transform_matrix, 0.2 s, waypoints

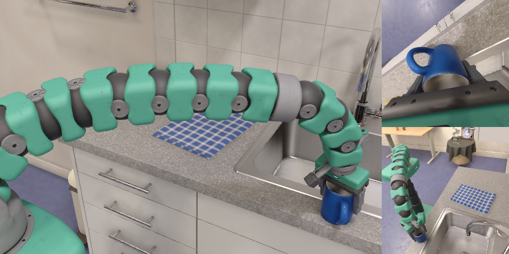R 580 -563 51, 25 -10 -96, 34 94 0, 80. Camera -257 -625 713, 74 43 -51, 49 -87 -1
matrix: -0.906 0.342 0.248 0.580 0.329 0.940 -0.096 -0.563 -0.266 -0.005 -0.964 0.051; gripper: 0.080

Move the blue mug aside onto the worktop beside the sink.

matrix: -0.912 0.328 0.246 0.580 0.315 0.944 -0.095 -0.563 -0.264 -0.009 -0.965 0.051; gripper: 0.110
